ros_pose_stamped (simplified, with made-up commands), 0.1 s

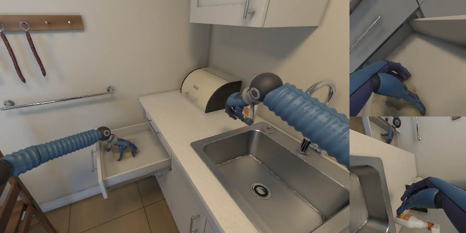R 909 -205 1087, 47 -24 -85, 45 89 0, 18, tips 15 25 144, 23 58 142, 6 58 142, -11 58 138. L 910 435 637, -3 -5 -100, -73 68 -1, 81, tips 15 7 141, 23 -89 142, 6 -88 142, -11 -89 137. Camera 241 -167 1457, 80 31 -51, 36 -93 0
right_pose: {position: {x: 0.9090, y: -0.2054, z: 1.0874}, orientation: {x: 0.223, y: 0.935, z: -0.066, w: 0.269}}
right_gripper: {position: 0.0181}
right_thumb: {thumb_x: 0.0151, thumb_y: 0.0251, thumb_z: 0.1444}
right_index: {index_x: 0.0229, index_y: 0.0585, index_z: 0.1421}
right_middle: {middle_x: 0.0062, middle_y: 0.0580, middle_z: 0.1417}
right_ring: {ring_x: -0.0108, ring_y: 0.0585, ring_z: 0.1378}
left_pose: {position: {x: 0.9097, y: 0.4353, z: 0.6372}, orientation: {x: 0.399, y: -0.916, z: 0.017, w: 0.027}}
left_gripper: {position: 0.0809}
left_thumb: {thumb_x: 0.0153, thumb_y: 0.0073, thumb_z: 0.1413}
left_index: {index_x: 0.0229, index_y: -0.0888, index_z: 0.1419}
left_middle: {middle_x: 0.0063, middle_y: -0.0884, middle_z: 0.1416}
left_ring: {ring_x: -0.0105, ring_y: -0.0894, ring_z: 0.1374}

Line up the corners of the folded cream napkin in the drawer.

right_pose: {position: {x: 0.9090, y: -0.2054, z: 1.0876}, orientation: {x: 0.223, y: 0.935, z: -0.066, w: 0.269}}
right_gripper: {position: 0.0175}
right_thumb: {thumb_x: 0.0144, thumb_y: 0.0246, thumb_z: 0.1444}
right_index: {index_x: 0.0229, index_y: 0.0586, index_z: 0.1421}
right_middle: {middle_x: 0.0062, middle_y: 0.0579, middle_z: 0.1417}
right_ring: {ring_x: -0.0108, ring_y: 0.0583, ring_z: 0.1373}
left_pose: {position: {x: 0.9074, y: 0.4378, z: 0.6339}, orientation: {x: 0.400, y: -0.916, z: 0.016, w: 0.028}}
left_gripper: {position: 0.0870}
left_thumb: {thumb_x: 0.0153, thumb_y: 0.0103, thumb_z: 0.1403}
left_index: {index_x: 0.0229, index_y: -0.0914, index_z: 0.1419}
left_middle: {middle_x: 0.0053, middle_y: -0.0944, middle_z: 0.1426}
left_ring: {ring_x: -0.0105, ring_y: -0.0920, ring_z: 0.1374}
